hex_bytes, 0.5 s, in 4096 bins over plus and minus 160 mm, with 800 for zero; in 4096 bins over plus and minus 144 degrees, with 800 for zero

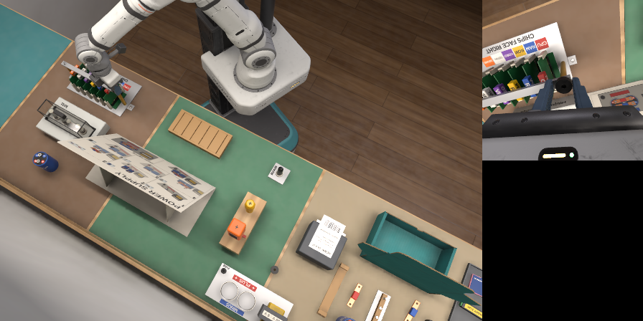R -440 1134 633, -1 100 -1, 76 0 -66, 31. Base. Camera 2080, 0 95 31, 100 0 0

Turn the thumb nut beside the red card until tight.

8008008007FE800471B84800800800
